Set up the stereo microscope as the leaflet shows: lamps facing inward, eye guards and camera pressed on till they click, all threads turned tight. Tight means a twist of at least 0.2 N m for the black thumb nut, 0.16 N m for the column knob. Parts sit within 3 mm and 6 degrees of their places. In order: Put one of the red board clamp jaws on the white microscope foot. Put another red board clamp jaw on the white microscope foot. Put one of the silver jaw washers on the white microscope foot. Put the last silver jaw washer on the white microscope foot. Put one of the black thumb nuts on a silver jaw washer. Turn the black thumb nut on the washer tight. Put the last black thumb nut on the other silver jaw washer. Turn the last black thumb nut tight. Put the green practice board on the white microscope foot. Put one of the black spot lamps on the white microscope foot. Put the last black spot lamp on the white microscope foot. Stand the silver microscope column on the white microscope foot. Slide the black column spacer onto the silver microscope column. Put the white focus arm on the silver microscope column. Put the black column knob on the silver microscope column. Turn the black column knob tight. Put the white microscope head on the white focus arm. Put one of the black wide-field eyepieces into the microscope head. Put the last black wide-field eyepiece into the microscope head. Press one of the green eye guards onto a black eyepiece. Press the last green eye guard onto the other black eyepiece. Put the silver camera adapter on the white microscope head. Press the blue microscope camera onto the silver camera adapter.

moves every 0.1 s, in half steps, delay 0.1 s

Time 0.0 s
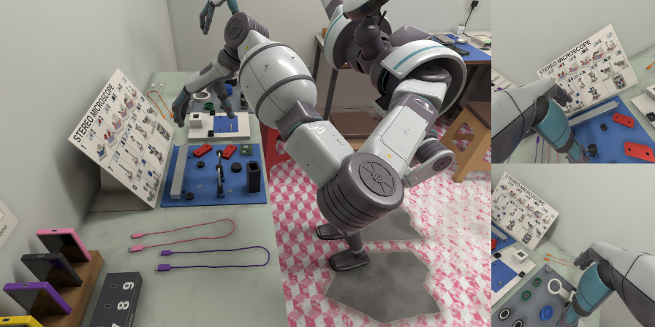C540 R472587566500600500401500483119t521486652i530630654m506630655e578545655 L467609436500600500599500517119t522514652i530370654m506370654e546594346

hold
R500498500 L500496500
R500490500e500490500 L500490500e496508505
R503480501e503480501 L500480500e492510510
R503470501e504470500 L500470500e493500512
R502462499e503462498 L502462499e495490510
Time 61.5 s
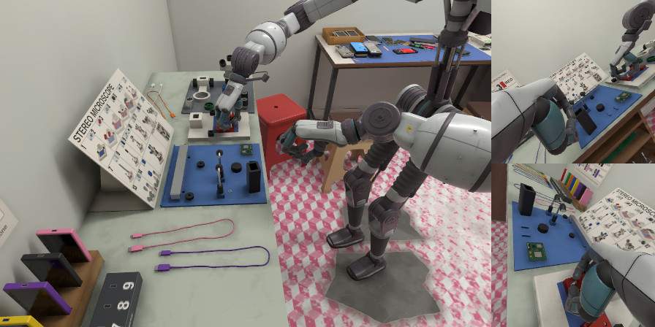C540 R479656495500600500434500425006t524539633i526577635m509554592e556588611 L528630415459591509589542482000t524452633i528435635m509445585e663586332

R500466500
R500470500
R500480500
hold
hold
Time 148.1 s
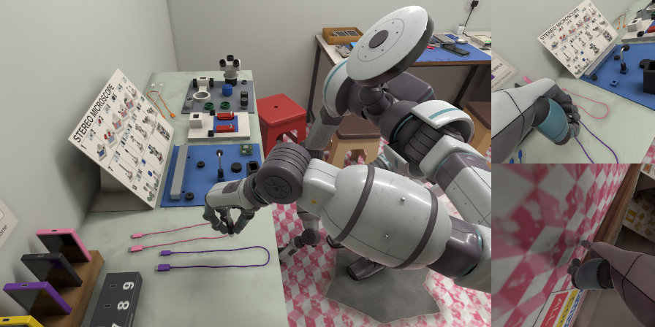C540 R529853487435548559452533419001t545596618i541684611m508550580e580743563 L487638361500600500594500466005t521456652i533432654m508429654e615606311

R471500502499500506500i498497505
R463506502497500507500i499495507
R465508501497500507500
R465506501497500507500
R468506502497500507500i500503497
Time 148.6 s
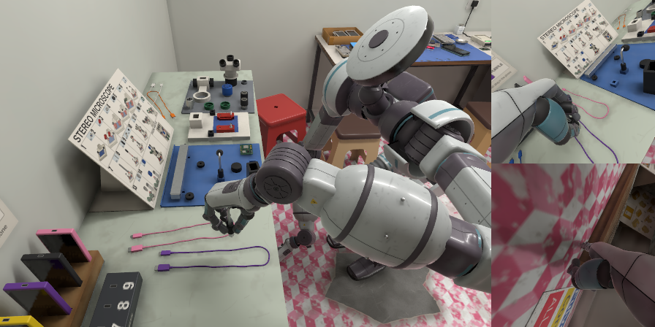C540 R521853487432545558450530419000t545596618i538678619m508550580e577743562 L487638362500600500594500466005t521456652i533432654m508429654e615606311

R479504501
Ri500502498
Ri500497503
hold
Ri500501498
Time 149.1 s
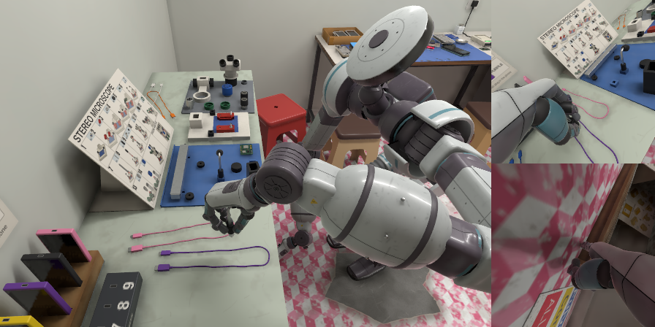C540 R518854487431544558449528419000t545596618i538677620m508550580e576743560 L487638362500600500594500466005t521456652i533432654m508429654e615606311

R496502505
R493504507i501505494
R494506506i501505494
R498506501
R500504500i500501498
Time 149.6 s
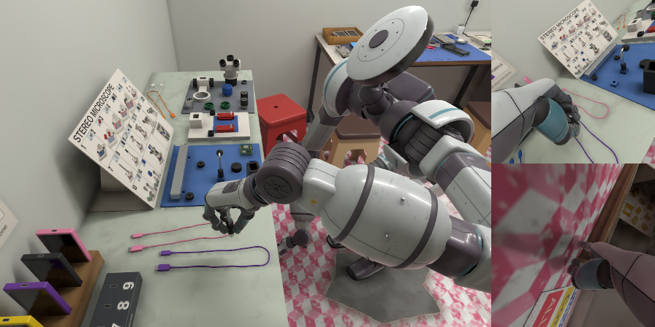C540 R517855488431544558449528419000t545596618i538680617m508550580e575743560 L487638362500600500594500466005t521456652i533432654m508429654e615606311

R504502500i501504495
R527498502501500494500i501504493 Lt503478492i498511496m500514493
R552494503504500491500i502504494
R563492502505500490500i503504493e518498517
R560494502505500490500
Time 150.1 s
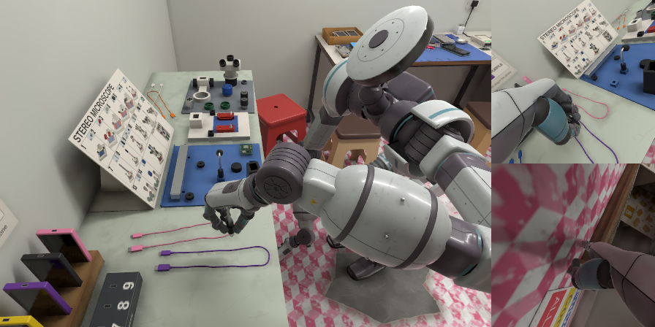C540 R524854489433546558450530419000t545596618i538681615m508550580e578743562 L487638362500600500594500466005t521456652i534432654m510429654e615606311

R536496501i503504493
R514500500503500498500i502504493
hold
Ri501504493
R500500500i501504493
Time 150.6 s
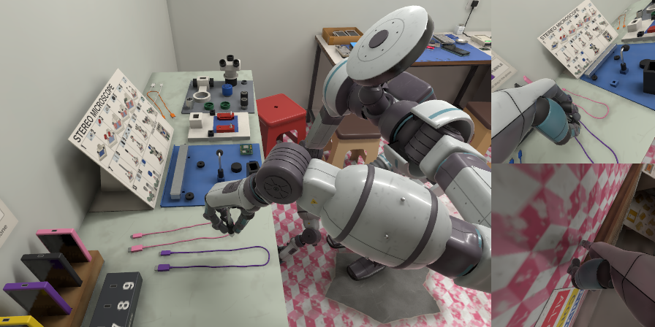C540 R530854489435548559451534419000t545596618i539683612m508550580e580742564 L487638362500600500594500466005t521456652i534432654m510429654e615606311

R500492500
R500482500i500504494
R498464501i500501499
R498450501i499497504
R500464500i499495508
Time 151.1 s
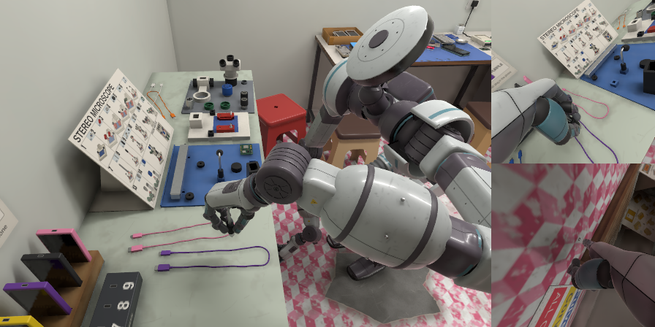C540 R530847489435548559452534419001t545596618i539685610m508550580e580741568 L487638362500600500594500466005t521456652i534432654m510429654e615606311

R500486500i499494509
Ri499495507
Ri500498503
hold
Ri500501499
Rt500498502i499498502
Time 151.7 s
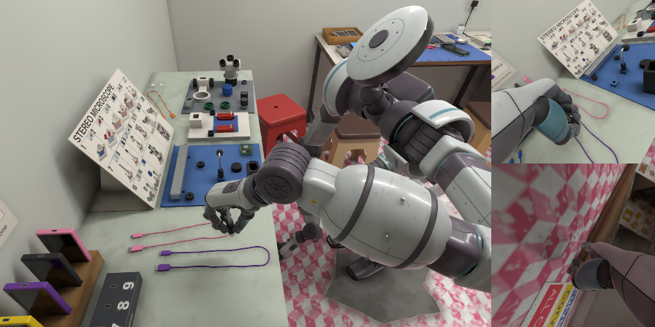C540 R530845489435547559452534420000t545596618i538679618m508550580e580741569 L487638362500600500594500466005t521456652i534432654m510429654e615606311

Rt498480519i494488513m500501502
Rt492449535i489477521m500502506
Rt486418534i487459529m501502509
Rt483413516i490468520
Rt484443501i495475512m501502506
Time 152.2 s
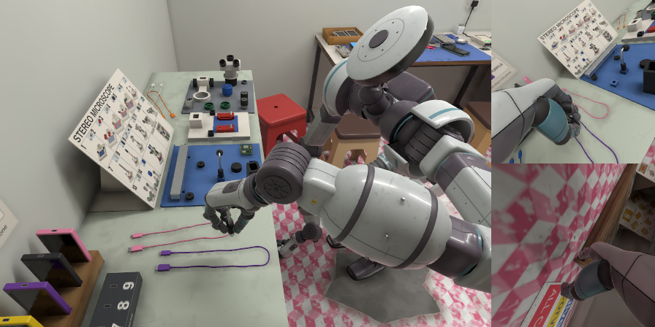C540 R530845489435547559452534420059t532517658i523640648m509552589e580741569 L487638362500600500594500466005t521456652i534432654m510429654e615606311

Rt490469494m500503504
hold
hold
Ri500503499
hold
hold
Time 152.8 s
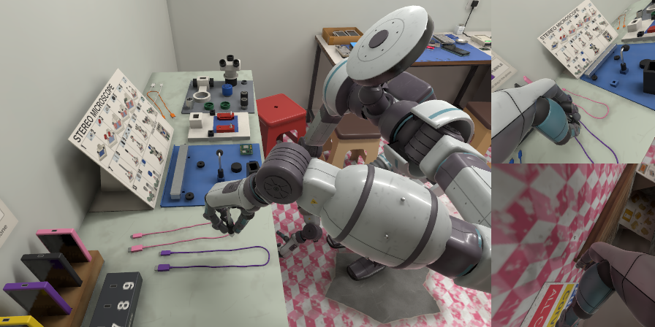C540 R530845489435547559452534420084t522486652i522626654m509555593e580741569 L487638362500600500594500466005t521456652i534432654m510429654e615606311

hold
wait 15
Lt504478492m498515492
hold
hold
hold
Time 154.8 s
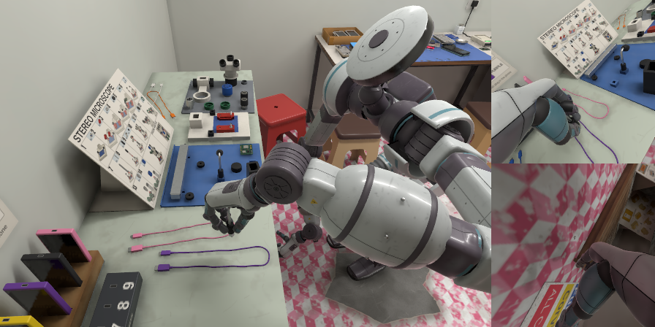C540 R530845489435547559452534420085t522486652i522628653m509555593e580741569 L487638362500600500594500466005t522456652i534432654m509429654e615606311

hold
hold
R498502489491502494500t500509502i500496501
R495504477484504486500t500513501i500493501e486496504
R493504474479506482500t500514501i500491501
R493504474479506482500t499512500i499493499
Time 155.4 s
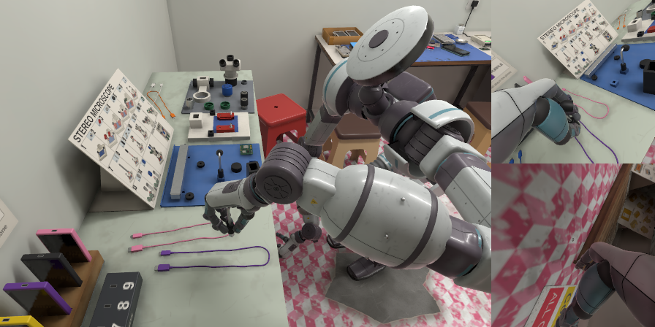C540 R530846486438554557452532418074t522494653i522621655m509555593e579740570 L487638362500600500594500466005t522456652i534432654m509429654e615606311

R496506474479506482500t499511500i499496498
R494506473480506484500t500510500i500498498
R494506475480506484500t500510496i500496499
R494506475479506482500t501511488i500493500
R494506475479506482500t502510484i500490496
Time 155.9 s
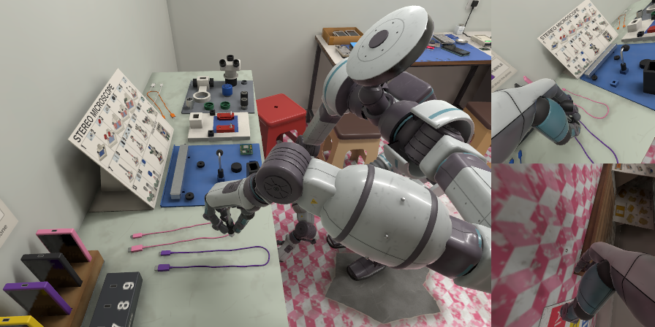C540 R529848479451572549451524416051t522512652i521611655m509555593e577739570 L487638362500600500594500466005t522456652i534432654m509429654e615606311

R491504475479506482500t502507486i501490490
R493506474479506482500t501507491i502491485e481494503
R493506474480506484500t501508496i503492485 Lt502478492
R493506474480506484500t500510498i502491491
R494506475479504482500t500511499i502491496
